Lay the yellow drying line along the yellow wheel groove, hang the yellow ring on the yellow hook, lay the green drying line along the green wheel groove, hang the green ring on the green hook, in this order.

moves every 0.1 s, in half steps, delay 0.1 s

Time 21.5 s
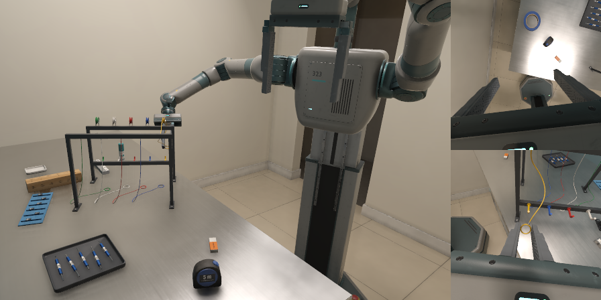C520 R435624597509563423400504491025e499543679 L535526409500600500415500552128e612474443

R506510442
R507514456
R507518468
R504520477
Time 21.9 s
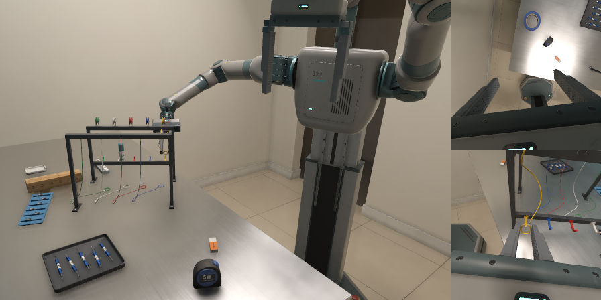C520 R435626586509560420400504492025e495545676 L535526409500600500415500552128e612474443

R506522485
R504522487
R504518485
R505512483
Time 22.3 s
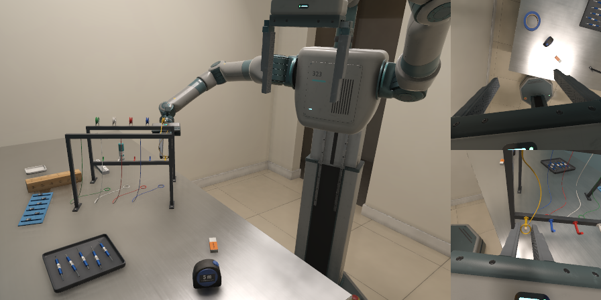C520 R436630582509560420400504492025e493547675 L535526409500600500415500552128e612474443

R506506487
R505502493
hold
hold
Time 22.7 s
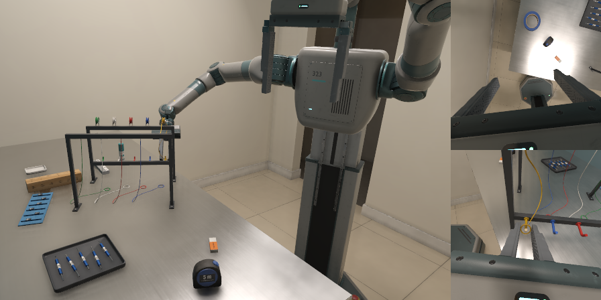C520 R436632580509560420400504492025e491547674 L535526409500600500415500552128e612474443

hold
R502496502500498500517
hold
R502496500
R502498500
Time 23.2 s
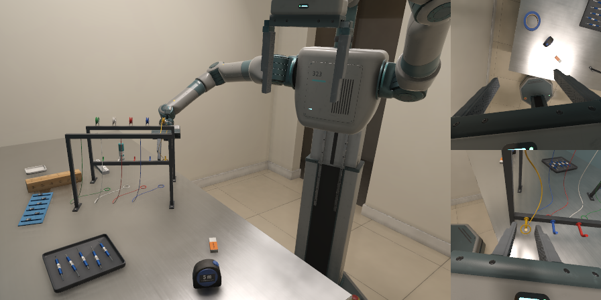C520 R436632580509560420400504491042e491547674 L535526409500600500415500552128e612474443

R501492508
R499484520
R497466543e523494516
R496448563
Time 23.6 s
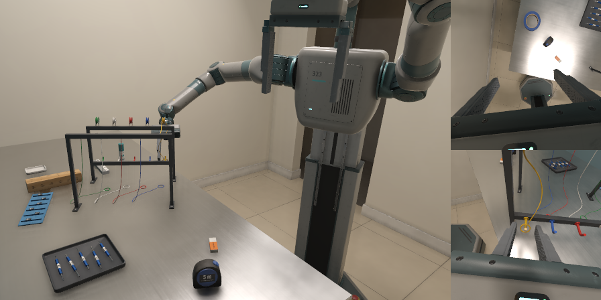C520 R436631581509560420400504491042e492547674 L535527409500600500415500552128e612474443

R495426576504500501500
R495406578513498504500
R493390568521496507500
R495380558528494508500
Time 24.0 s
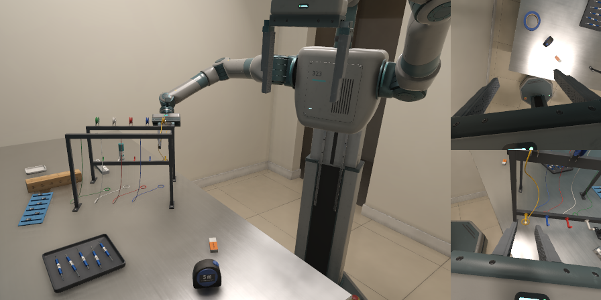C520 R434619594509563423400503491042e498542678 L535526409500600500415500552128e612474443

R497374543530494507500e516406510
R499372531532494507500
R501368518534496507500
R501368506534498507500
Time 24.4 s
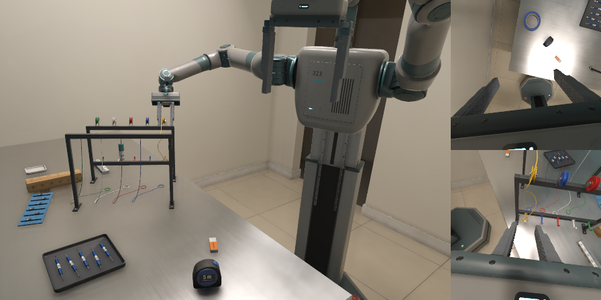C520 R433599601508576435401501488042e501526681 L535527409500600500415500552128e612474443

R504370497533500505500
R505378493533500505500
R505394491529500503500
R505418493521500503500e486456480
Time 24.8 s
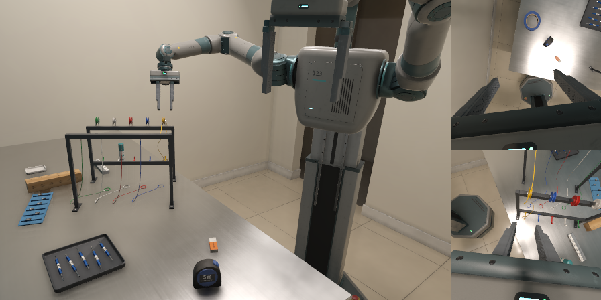C520 R433578601506587451401500488042e502510679 L535526409500600500415500552128e612474443

R503446495512500502500
R504472499
hold
hold
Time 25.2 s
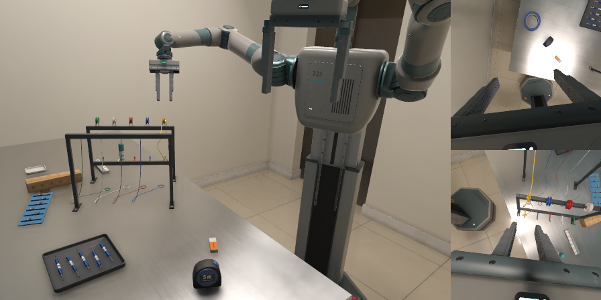C520 R433570600505591458401500488042e501504677 L535526409500600500415500552128e612474443

hold
hold
B502497504
B506488517
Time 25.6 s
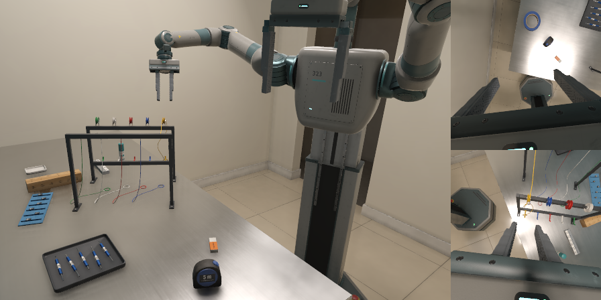C520 R434570600505591458401500488042e501504677 L535526409500600500415500552128e612474443

B513475536
B519463552
B524456562
B526453566
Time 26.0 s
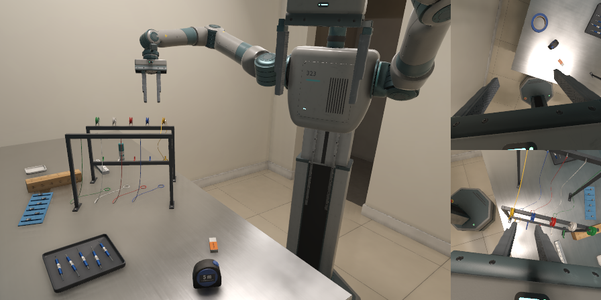C520 R420569581509591459403499477042e482504667 L542526402500600500410500543128e612474444

B525456563
B520463553
B513475537
B506488519
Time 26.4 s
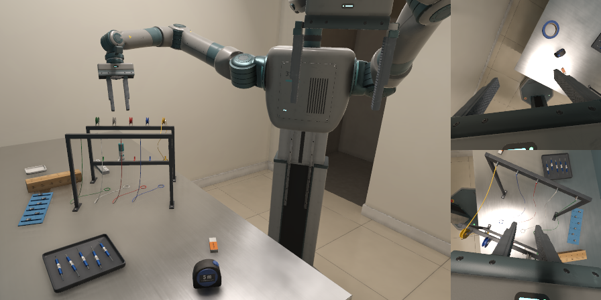C520 R399571549517591461408501462042e447504643 L548527392501600500404501527128e615474447

hold
hold
R500498502500500500500
hold
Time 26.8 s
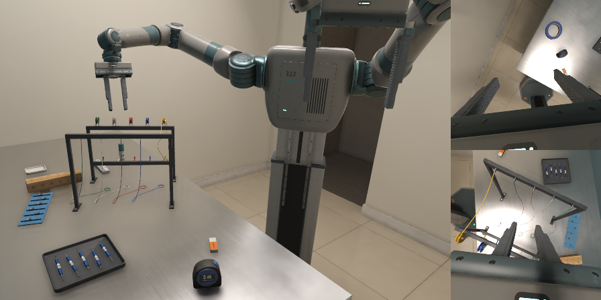C520 R400569546517591461408500460042e442503639 L553526393500600500403500525128e617473447

hold
hold
R506496503
hold
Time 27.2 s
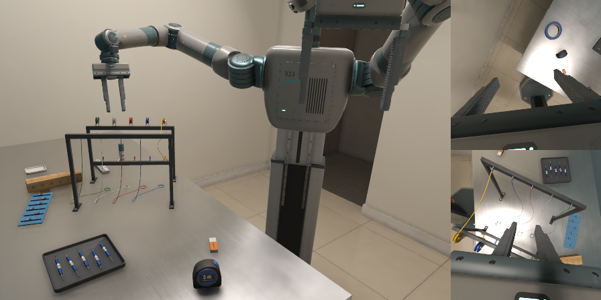C520 R398570545517591462408501460042e441504638 L551527392500600500403500526128e615474447

hold
hold
hold
R484506498504506501500
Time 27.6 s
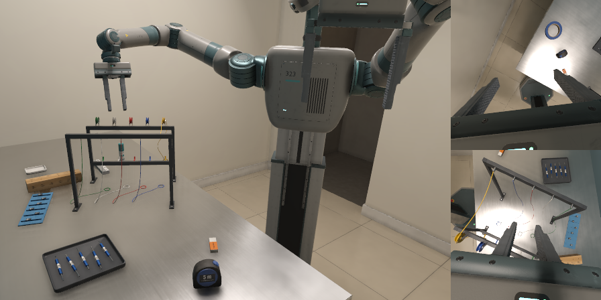C520 R399570546517591462408500460042e441503638 L552526392500600500403500525128e615474447

R466516498510512501500 L504498502
R438534496518522504500
R422552494526528505500
R426570495530532506500
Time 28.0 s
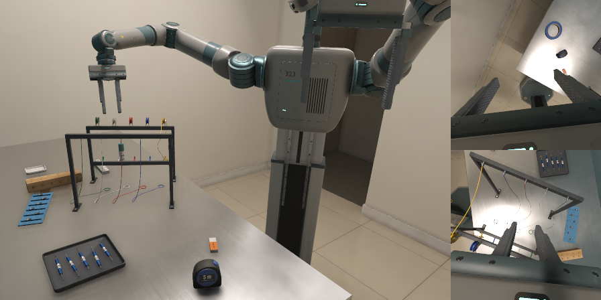C520 R393573545514593466406502467042e438503635 L552526392500600500403500525128e615474447

R442584495531534506500
R466600498531536508500
R484612502531538508500
R496622503533540508500e456516434
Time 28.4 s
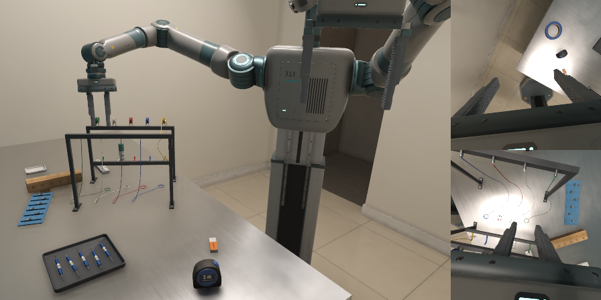C520 R383588544506598481401504486042e430501624 L551527392500600500403500526128e615474447

R499628504531538508500e452532431
R502634500526530505500
R502640500518520504500
R502644502
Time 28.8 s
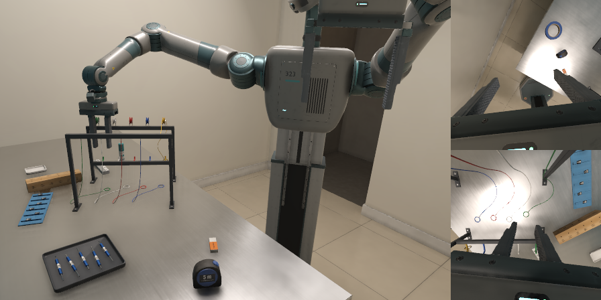C520 R382609544501600497400501506042e423505614 L552526392500600500403500525128e616474447

R501644504504504502500
R503640506
R503630508
R503606508
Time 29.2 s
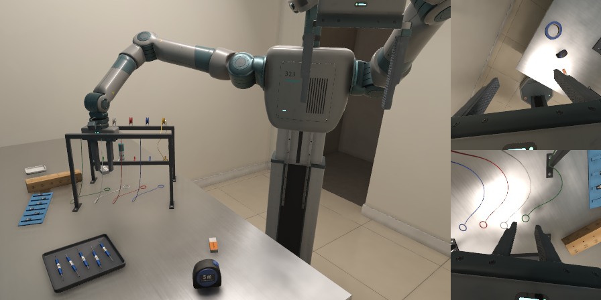C520 R382630544501600500400501509042e417514605 L551526392500600500403500526128e616473447

R503578508
R501542504
R501518504
R502502502
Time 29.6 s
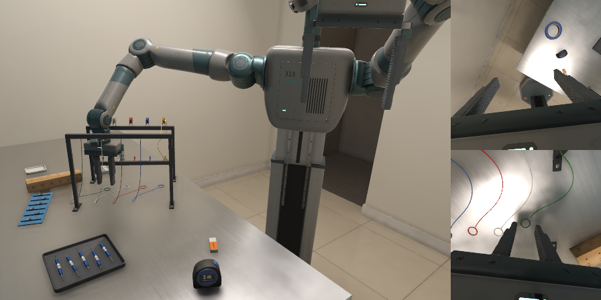C520 R382646545501600500400501509042e415520600 L551526392500600500403500526128e616473447

hold
hold
hold
R504510499
R505522495
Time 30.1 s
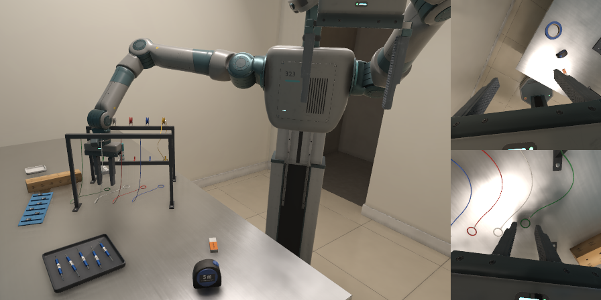C520 R382646545500600500400500509042e415521600 L552526392500600500403500525128e616473447

R505530495
R504530497
R504522501
R504514501
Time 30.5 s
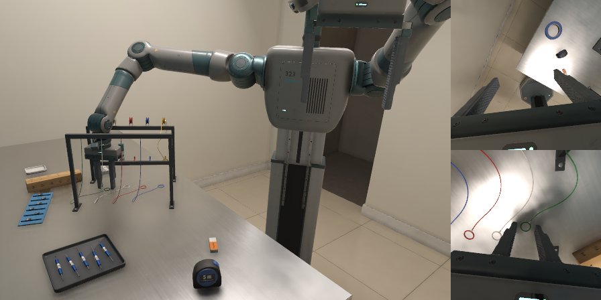C520 R383650545500600500400500509042e414524598 L552526392500600500403500525128e616474447

hold
hold
hold
R502506502500500500478
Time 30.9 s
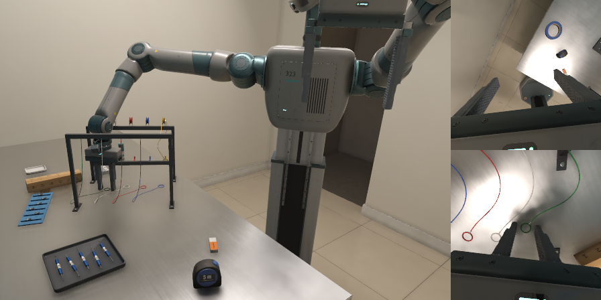C520 R383652544500600500400500509042e413524597 L552526392500600500403500525128e616473447

hold
R502506502
R502498500
hold
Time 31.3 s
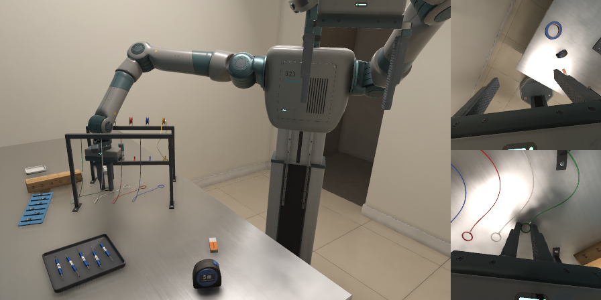C520 R383652545500600500400500509024e414524597 L552526392500600500403500526128e615474447

hold
hold
hold
R503480504
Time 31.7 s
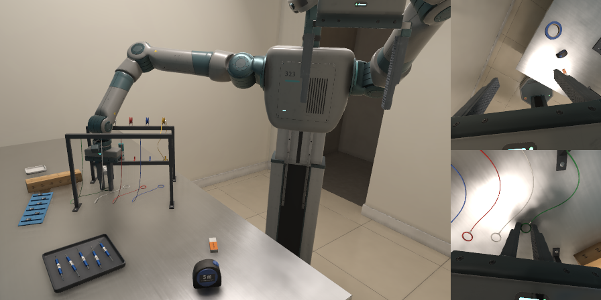C520 R383652544500600500400500509024e414524597 L551526392500600500403500525128e616474447

R503460506
R501434508
R501412506
R499388504
